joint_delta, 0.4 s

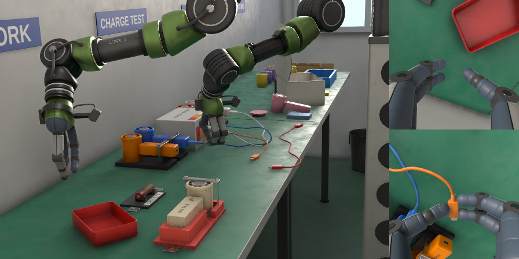R joints -47 -5 81 -41 -82 -78, 356 -30 859, 1 0 -100, -69 73 -1, 9, tips 0 -14 129, 12 13 130, -12 12 130. L joints 14 20 60 -40 -86 -80, 536 409 916, -1 -1 -100, -34 94 0, 24, tips 0 21 146, 12 -20 146, -12 -21 147. Torso joints 835. Base. Camera -116 1325 1263, 35 -90 -24, -94 -35 -5

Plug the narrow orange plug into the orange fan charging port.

R504606372550393667491t500503498i500497499m500497499 L500500500500500500501t500499500i500500501m500500500 B500500500
